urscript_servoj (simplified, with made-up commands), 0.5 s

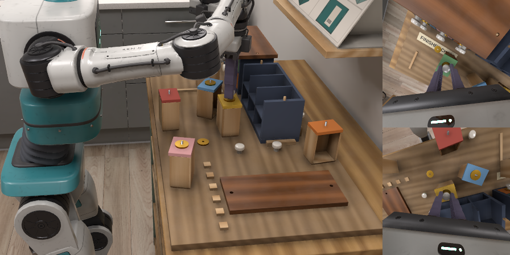R joints 100 16 -87 82 98 -96 92, 484 -38 143, 1 0 -100, 41 91 1, 23. L joints 106 48 -96 98 -79 95 -92, 470 244 143, 0 0 -100, 62 -78 0, 24. Torso joints 389. Base. Camera 209 -1181 724, 13 85 -51, 99 -14 2
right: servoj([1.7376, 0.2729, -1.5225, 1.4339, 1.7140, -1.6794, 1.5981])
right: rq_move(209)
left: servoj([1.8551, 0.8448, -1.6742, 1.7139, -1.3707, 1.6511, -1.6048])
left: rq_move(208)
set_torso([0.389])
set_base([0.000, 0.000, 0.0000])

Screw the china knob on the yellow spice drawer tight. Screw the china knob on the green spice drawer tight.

right: servoj([1.7538, 0.2746, -1.5513, 1.4340, 1.7356, -1.6574, 2.1898])
right: rq_move(255)
left: servoj([1.8194, 0.8514, -1.6315, 1.7166, -1.3917, 1.6690, -2.2059])
left: rq_move(255)
set_torso([0.388])
set_base([0.000, 0.000, -0.0003])
